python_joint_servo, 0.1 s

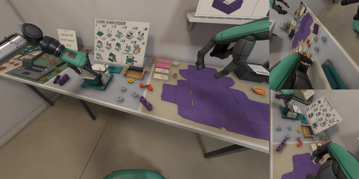R joints 115 82 -67 129 -80 80 -159, 430 -228 233, 0 0 -100, 87 49 0, 36, tips 15 21 124, 24 72 125, 6 72 125, -10 41 66, -21 39 60. L joints 87 58 -60 85 113 -79 -85, 588 245 101, 33 -8 -94, 21 98 -1, 63, tips 16 6 124, 15 -99 125, 6 -45 63, -10 -43 56, -22 -42 51. Torso joints 149. Base. Head 0 32. Camera 199 0 387, 69 0 -72, 0 -100 0
right.servo_j([2.016, 1.437, -1.167, 2.249, -1.393, 1.400, -2.770])
right.gripper.move(0.036)
right.move_thumb(0.015, 0.021, 0.124)
right.move_index(0.024, 0.072, 0.125)
right.move_middle(0.006, 0.072, 0.125)
right.move_ring(-0.010, 0.041, 0.066)
right.move_little(-0.021, 0.039, 0.060)
left.servo_j([1.511, 1.020, -1.041, 1.483, 1.974, -1.378, -1.484])
left.gripper.move(0.063)
left.move_thumb(0.016, 0.006, 0.124)
left.move_index(0.015, -0.099, 0.125)
left.move_middle(0.006, -0.045, 0.063)
left.move_ring(-0.010, -0.043, 0.056)
left.move_little(-0.022, -0.042, 0.051)
torso.move(0.149)
base.move(0.000, 0.000, 0.000)
head.move(-0.001, 0.553)

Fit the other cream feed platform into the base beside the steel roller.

right.move_ring(-0.010, 0.040, 0.065)
left.servo_j([1.503, 1.024, -1.043, 1.492, 1.963, -1.366, -1.488])
left.gripper.move(0.048)
left.move_thumb(0.017, -0.025, 0.126)
left.move_index(0.016, -0.069, 0.127)
left.move_ring(-0.010, -0.044, 0.056)
left.move_little(-0.021, -0.041, 0.051)
head.move(0.001, 0.553)
